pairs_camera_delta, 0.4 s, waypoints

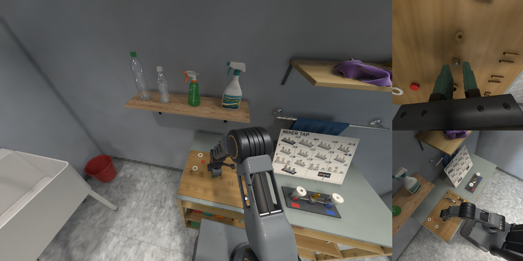R 114 271 820, 0 74 67, 10 67 -74, 20. Base. Camera 808, 0 -74 -68

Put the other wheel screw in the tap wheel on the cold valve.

position x=+1 y=+15 z=+18 rotation rx=+0.1 ry=+0.1 rz=+0.2 | base forward=+0 left=+0 turn_left=+0.0
